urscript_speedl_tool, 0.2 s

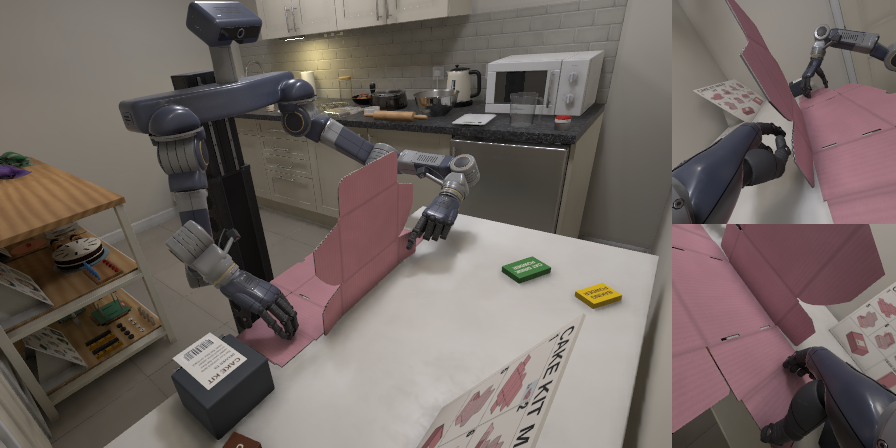R -197 531 616, 4 100 -2, 97 -4 -25, 89, tips 15 -5 124, 21 98 125, 4 99 125, -12 99 122, -28 98 106. L 165 503 837, -39 90 -21, 43 38 82, 0, tips 32 -77 95, 29 -108 122, 5 -41 64, -10 -38 58, -22 -37 54. Base. Camera 546, -5 45 89, 99 11 0

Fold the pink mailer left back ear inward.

speedl(in_tool([0.000, 0.000, 0.000, 0.00, 0.00, 0.00]), a=5) # right
rq_move(60) # right
set_thumb([0.000, 0.000, 0.000]) # right
set_index([0.000, 0.000, 0.000]) # right
set_middle([0.000, 0.000, 0.000]) # right
set_ring([0.000, 0.000, 0.000]) # right
set_little([0.000, 0.000, 0.000]) # right
speedl(in_tool([-0.083, 0.066, -0.021, 0.16, -0.33, -0.06]), a=5) # left
rq_move(255) # left
set_thumb([0.000, 0.000, 0.000]) # left
set_index([0.000, 0.000, 0.000]) # left
set_middle([0.000, 0.000, 0.000]) # left
set_ring([0.000, 0.000, 0.000]) # left
set_little([0.000, 0.000, 0.000]) # left
set_base([0.000, 0.000, 0.00])
